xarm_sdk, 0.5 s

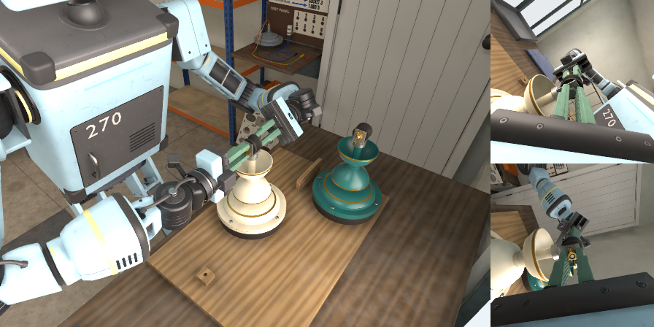R 409 95 1077, 0 100 0, 0 0 100, 15. L 409 159 1077, 1 -100 1, -68 0 73, 12. Base. Camera 773 -351 1529, -48 60 -65, 78 62 -1
right.set_servo_cartesian([408.5, 95.4, 1076.9, 90.1, 0.2, 180.0])
right.set_gripper_position(114)
left.set_servo_cartesian([408.6, 158.6, 1077.2, 89.3, -43.1, 1.3])
left.set_gripper_position(90)
base.move(0.0, 0.0, 0.0)

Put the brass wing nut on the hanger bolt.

right.set_servo_cartesian([409.5, 96.0, 1076.7, 91.1, -67.4, 178.9])
right.set_gripper_position(3)
left.set_servo_cartesian([407.8, 157.6, 1076.8, -86.5, -69.1, 177.2])
left.set_gripper_position(1)
